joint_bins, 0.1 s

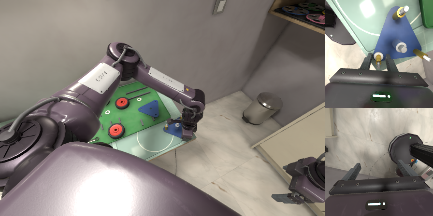R joints 128 68 -137 128 -73 4 69, 365 -291 972, 0 1 -100, -97 25 0, 110. L joints 84 22 -116 94 -62 -8 94, 430 78 816, 0 0 -100, 93 37 0, 40. Torso joints 770. Base. Head 30 54. Camera 119 35 1472, 51 30 -81, 50 -87 0

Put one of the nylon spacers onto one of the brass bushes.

128 128 128 128 128 128 128 255 133 131 132 134 122 131 131 93 128 128 128 128 128 128
